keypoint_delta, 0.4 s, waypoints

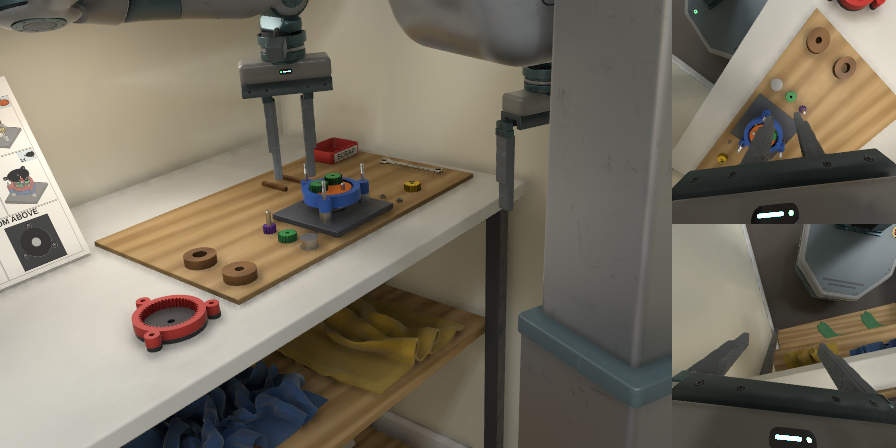R 295 454 1152, 0 100 0, -89 0 -45, 128. L -88 374 1106, 0 100 0, -99 0 -12, 37. Base. Camera 486, -3 39 92, 100 7 0

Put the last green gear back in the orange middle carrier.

R500500500500500500500500500 L483544471518499465480499537 B500500500
